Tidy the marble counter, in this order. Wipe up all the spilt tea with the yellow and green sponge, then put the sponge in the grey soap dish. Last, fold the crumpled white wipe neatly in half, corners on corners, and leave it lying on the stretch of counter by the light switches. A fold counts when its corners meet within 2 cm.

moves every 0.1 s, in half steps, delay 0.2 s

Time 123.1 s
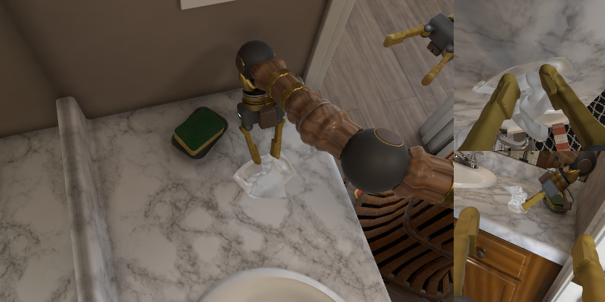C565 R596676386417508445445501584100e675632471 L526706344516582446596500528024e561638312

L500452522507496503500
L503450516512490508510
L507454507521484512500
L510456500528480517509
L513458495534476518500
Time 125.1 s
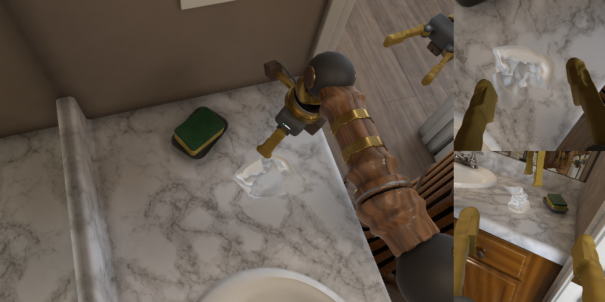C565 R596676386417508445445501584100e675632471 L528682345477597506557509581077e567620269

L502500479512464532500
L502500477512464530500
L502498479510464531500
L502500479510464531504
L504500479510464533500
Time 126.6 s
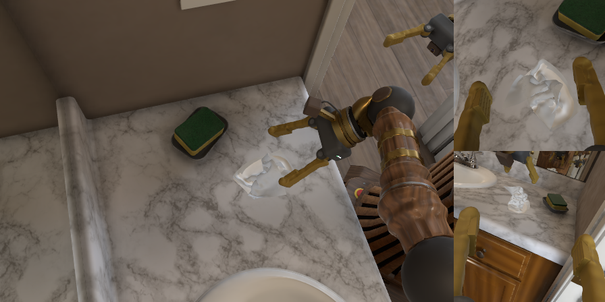C565 R596677386417508445445501584100e675632471 L528682334425565488485501599089e568619267

hold
L503498495500504500500
L504500491498510502496
L507500482495522505500
L510500476491534508494
L511500473490542510500
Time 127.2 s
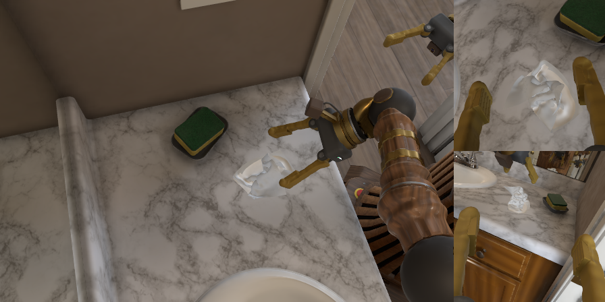C565 R596677386417508445445501584100e675632471 L528682333424564489486501599088e568620267

L513500473490546510496
L513500473490546512500
L513502471490546512496
L515502469490546510500
L514502467490546510496
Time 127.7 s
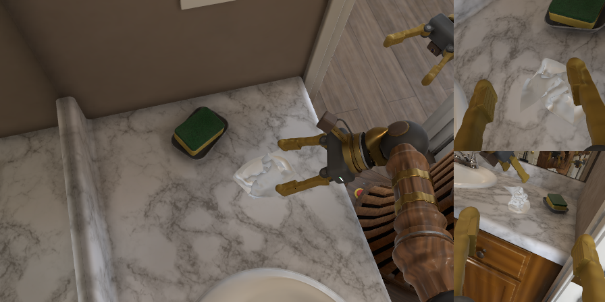C565 R596676386417508445445501584100e675632471 L530682329419559507513507599078e573625252

L515500469490548510500
L513500469490548512497
L515500469490548512500
L516500466490548512496
L518502466490548512500
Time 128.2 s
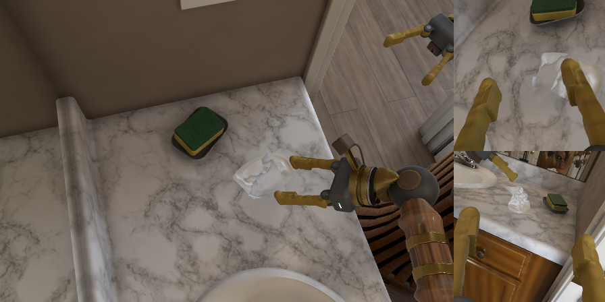C565 R596676386417508445445501584100e675632471 L532683323421554530544516588067e587644230

L517502468490548512496
L513504473488548514500
L510506478491546516497
L505510485491546520500
L502514489494544521497
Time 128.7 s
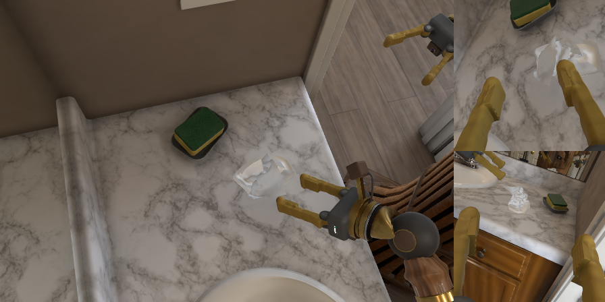C565 R596676386417508445445501584100e675632471 L534684317431551551569527567059e608670220

L499516494494544523500
L499518496494544523496
L500518498494544523500
L498518498495542525497
L497518496495542525500
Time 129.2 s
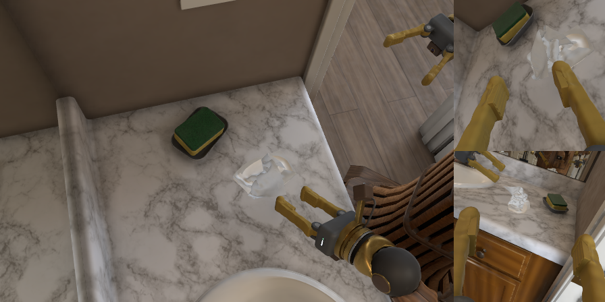C565 R596676386417508445445501584100e675632471 L534687316443545569582541541049e616671218

L497518496495542525497
L498518498494542523500
L501518504496540523500
L499516514497534519500
L498516525499526514500
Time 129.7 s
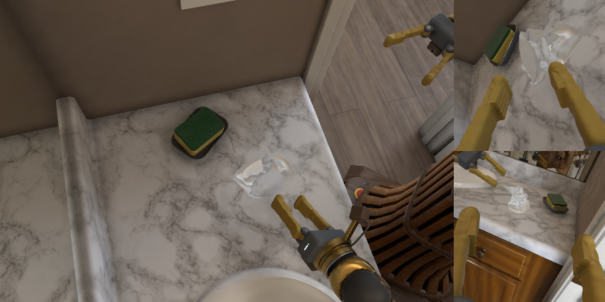C565 R596677386417508445445501584100e675632471 L533692316459540582582556515043e615669218

L496514535499516508500
L495514540
L498510535
L502506524
L506502511
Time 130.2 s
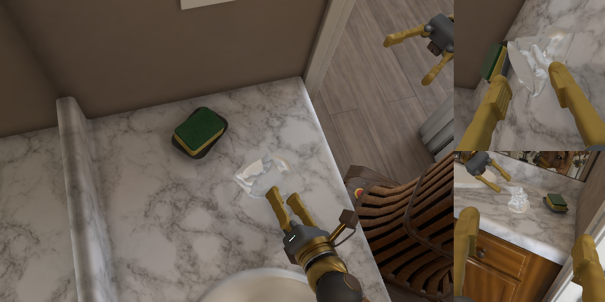C565 R596677386417508445445501584100e675632471 L531696321470537588577563500043e607670221

hold
hold
hold
hold
hold
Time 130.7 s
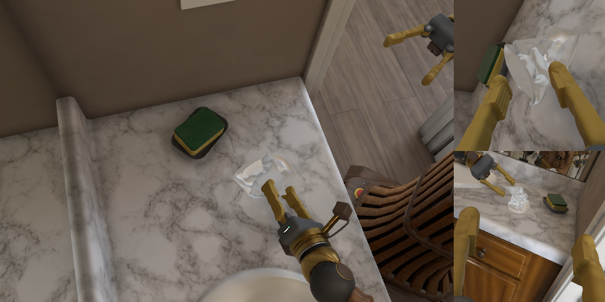C565 R596677386417508445445501584100e675632471 L530698325469537588577563500043e603667222

hold
L514492499
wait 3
L512492498502502500460
L512492498502502500460
L512494498500502500460
hold
L512494498500500500500
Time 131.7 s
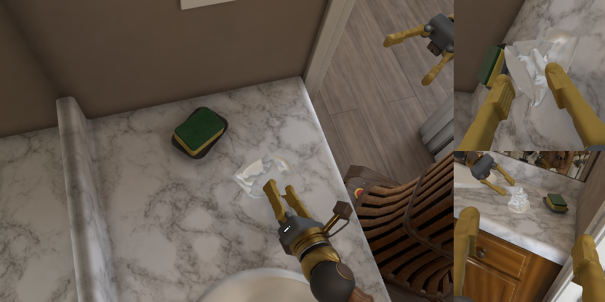C565 R596677386417508445445501584100e675632471 L530698325470537588577563500028e603667222

hold
hold
hold
hold
hold
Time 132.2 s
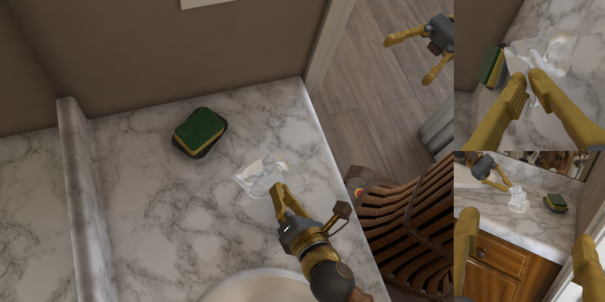C565 R596676386417508445445501584100e675632471 L530698325469537588577563500001e603667222

L512492498503500493500
L510490498504500487500
L506486499504500477500
L504484499504498469500
L502482498507498460500
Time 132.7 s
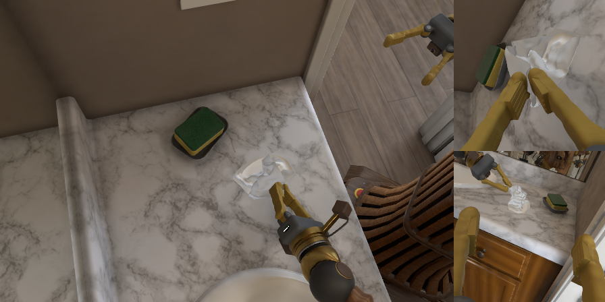C565 R596676386417508445445501584100e675632471 L530698325470538588579561501001e603666222

L501482496506498456500e439420523
L497478494508496454500e436408530
L495478495506494454500e435402532
L495476495506494454500e439408536
L495476495506494454500e442420539
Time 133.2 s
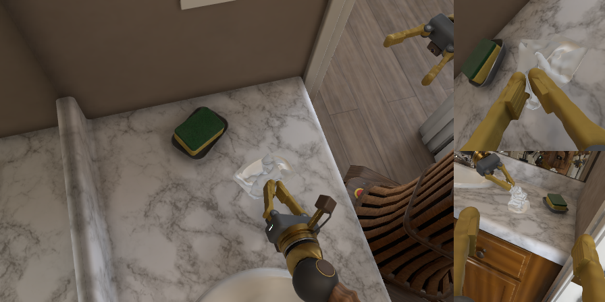C565 R596676386417508445445501584100e675632471 L527696326479542588592538504001e596659225

L493480497504494455500e441438544
L491486504504494455500e438452550
L485494509499494453500e433462557
L482498512499496451500e429474564
L478498512497496452500e431484566
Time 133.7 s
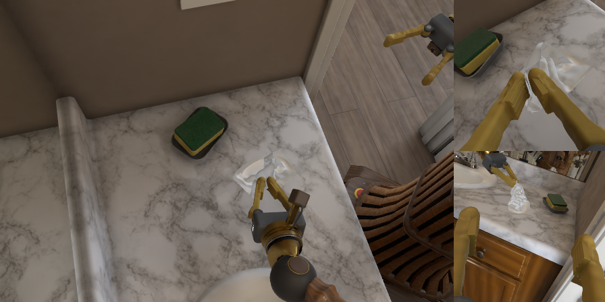C565 R596676386417508445445501584100e675632471 L523693326489544589599506509001e588648229

L478500512498496454500e433492567
L478500512496496454500e432500572
L478500512496496454500e434506573
L478500512495494452500e437512575
L478502514495494452500e437518579
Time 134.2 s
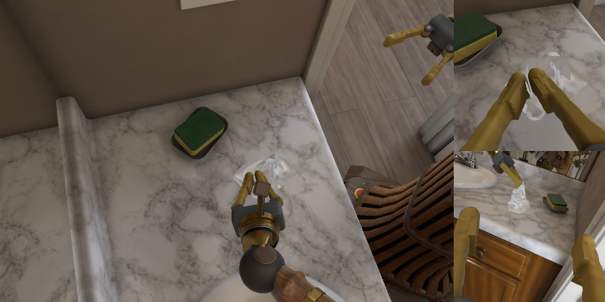C565 R596677386417508445445501584100e675632471 L518694330503547588596473512001e579646238

L482506513495496452500e440520582
L486510515494496454500e440524584
Re498508502 L491514516492496455500e445528587
L493516518490496455500e446534591
L495516517489498453500e447536599
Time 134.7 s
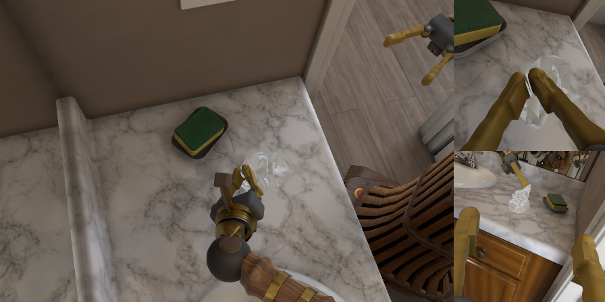C565 R596677386417508445445501584100e675632471 L513695333517548586581443516001e571648248

L497520517487498454500e448540605
L501522514487498454500
L504524511488498456500
L511526506486498458500
L515526503486498460500e470550601
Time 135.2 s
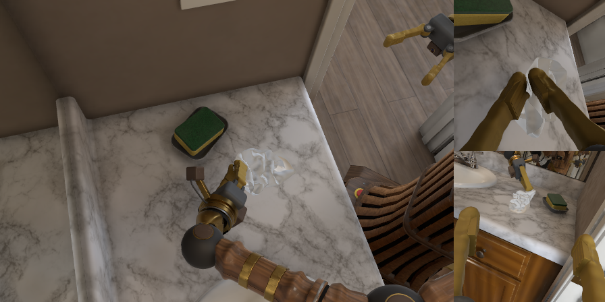C565 R596676386417508445445501584100e675632471 L511699337531547583558422523001e564653260

L518522501488498468500e476550588
L518516499492500477500e482546579
L516508499495500487500
hold
hold
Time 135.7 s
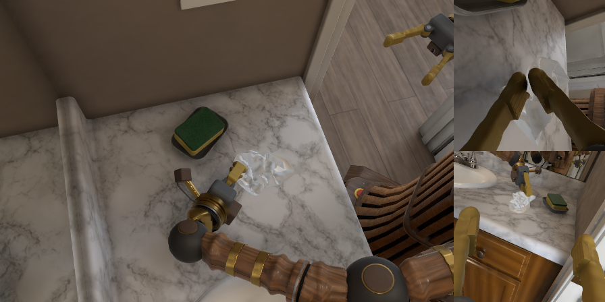C565 R596676386417508445445501584100e675632471 L512704338542544579535412530001e561659270

hold
L510498498
hold
hold
hold
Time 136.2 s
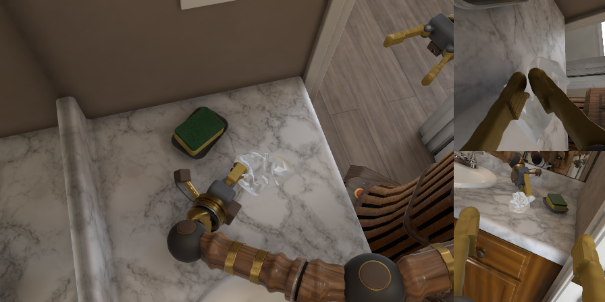C565 R596676386417508445445501584100e675632471 L512705338544544579533411531001e561660271

hold
hold
hold
hold
hold
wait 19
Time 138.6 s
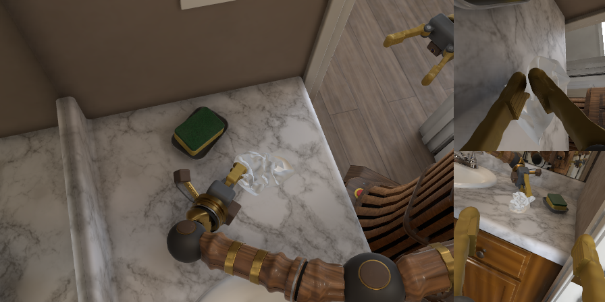C565 R596677386417508445445501584100e675632471 L512705338544544579533411531001e561661271

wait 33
L510496500498498500500
L506498501498496500500
L499500504498490500500
L493502507496486501500
L492504510496482503500e493522530
L490504510496482503500e495524529
L493504507496484503500e493524530
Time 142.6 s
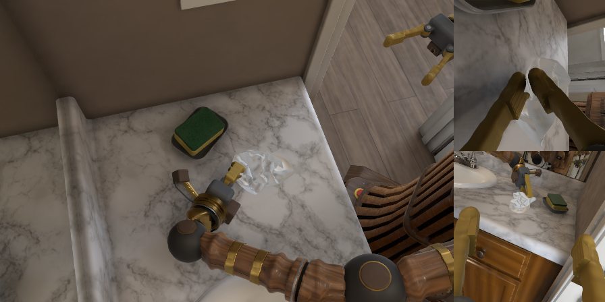C565 R596677386417508445445501584100e675632471 L510706338540545580532411534001e561660271

L497502505498488500510e492520536
L503496504498494500508
L507492505500498500514
L509490504e493514540
L511488502e493516538
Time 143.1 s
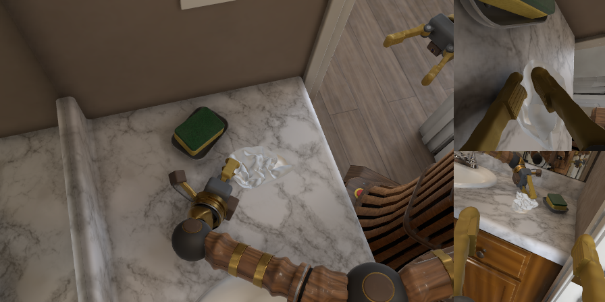C565 R596676386417508445445501584100e675632471 L508706340532547582529412538009e562662268

L509490496500498502500e490516534
L506492487500496500500e492516534
L500496476500494500500e494516532
L494496467500492500500e497520527
L490490459501490504503e495514519
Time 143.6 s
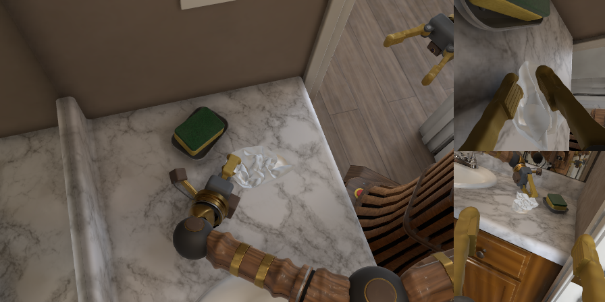C565 R596676386417508445445501584100e675632471 L508705340531547583529413539017e563663267

L490482457502488510508e499506504
L488466459502488520500e502494489
L491454463504488530507
L494444469501488538500
L501444471499486541508
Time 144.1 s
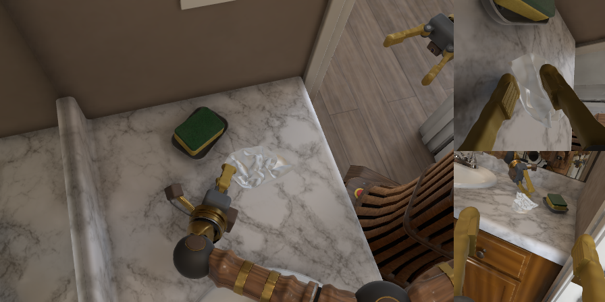C565 R596676386417508445445501584100e675632471 L504703333523548585530414540025e565663260

L512450475494484542500
L522460478490482543509
L531468480485482541500
L537472481485480541508
L539474483485480539500
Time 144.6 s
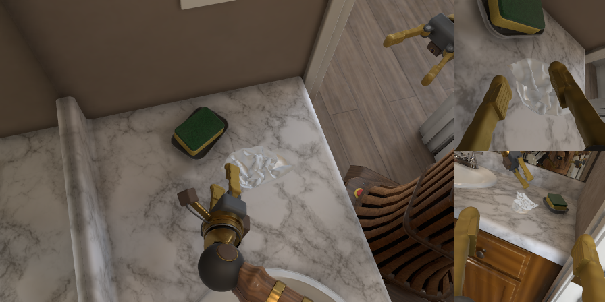C565 R596676386417508445445501584100e675632471 L504693328501553585549426546048e574657244

L539474483485480539508
L539474483485480539500
L539474483483480540507
L539476489482478536500
L538478495480476532500
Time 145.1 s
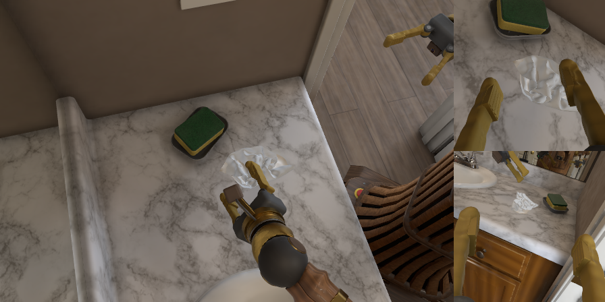C565 R596676386417508445445501584100e675632471 L511688324473558577559448561064e587652230

L536486510478472524500
L534492520477468519504
L532494529476464513500
L530496531474462511503
L529494533474460511500
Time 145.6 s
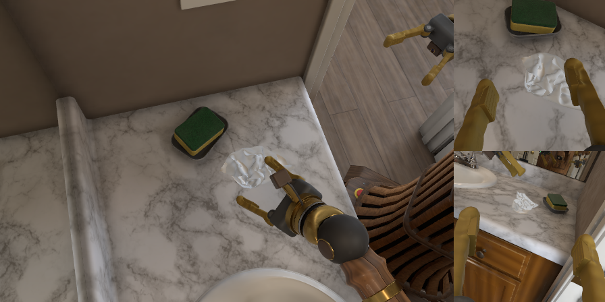C565 R596676386417508445445501584100e675632471 L519685324448560561556470577075e593650226

L531496533474460511500
L531496533475460509500
L530498529475464509500e406520607
L525496524481470506500
L519498517485478505503
